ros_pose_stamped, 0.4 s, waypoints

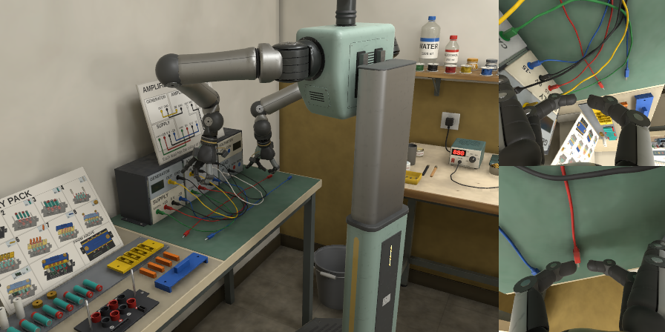R 538 -105 30, 12 -23 -97, 98 17 8, 14, tips 0 -17 129, 23 99 132, 0 15 130, -23 102 129. L 414 351 151, 6 27 -96, -99 14 -2, 14, tips 0 17 129, 23 -103 129, 0 -15 131, -23 -103 129. Base. Camera -892 1245 815, 70 -61 -36, -66 -75 -3
right_pose: {position: {x: 0.5375, y: -0.1045, z: 0.0301}, orientation: {x: 0.641, y: 0.757, z: -0.048, w: 0.122}}
right_gripper: {position: 0.0139}
right_thumb: {thumb_x: 0.0000, thumb_y: -0.0166, thumb_z: 0.1286}
right_index: {index_x: 0.0230, index_y: 0.0993, index_z: 0.1321}
right_middle: {middle_x: 0.0000, middle_y: 0.0150, middle_z: 0.1302}
right_ring: {ring_x: -0.0230, ring_y: 0.1024, ring_z: 0.1292}
left_pose: {position: {x: 0.4143, y: 0.3510, z: 0.1506}, orientation: {x: -0.649, y: 0.747, z: 0.084, w: 0.113}}
left_gripper: {position: 0.0142}
left_thumb: {thumb_x: 0.0000, thumb_y: 0.0167, thumb_z: 0.1286}
left_index: {index_x: 0.0230, index_y: -0.1030, index_z: 0.1288}
left_middle: {middle_x: 0.0000, middle_y: -0.0152, middle_z: 0.1307}
left_ring: {ring_x: -0.0230, ring_y: -0.1025, ring_z: 0.1290}
base: {forward: 0.0000, left: 0.0000, turn_left: 0.000}

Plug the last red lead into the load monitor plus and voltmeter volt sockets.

right_pose: {position: {x: 0.5379, y: -0.1051, z: 0.0302}, orientation: {x: 0.641, y: 0.757, z: -0.048, w: 0.122}}
right_gripper: {position: 0.0135}
right_thumb: {thumb_x: 0.0000, thumb_y: -0.0161, thumb_z: 0.1287}
right_index: {index_x: 0.0230, index_y: 0.1025, index_z: 0.1290}
right_middle: {middle_x: 0.0000, middle_y: 0.0152, middle_z: 0.1301}
right_ring: {ring_x: -0.0230, ring_y: 0.1021, ring_z: 0.1296}
left_pose: {position: {x: 0.3736, y: 0.4407, z: 0.1106}, orientation: {x: -0.795, y: 0.591, z: 0.088, w: 0.105}}
left_gripper: {position: 0.0146}
left_thumb: {thumb_x: 0.0000, thumb_y: 0.0159, thumb_z: 0.1288}
left_index: {index_x: 0.0230, index_y: -0.1029, index_z: 0.1290}
left_middle: {middle_x: 0.0000, middle_y: -0.0154, middle_z: 0.1304}
left_ring: {ring_x: -0.0230, ring_y: -0.1019, ring_z: 0.1297}
base: {forward: 0.0001, left: -0.0001, turn_left: 0.000}
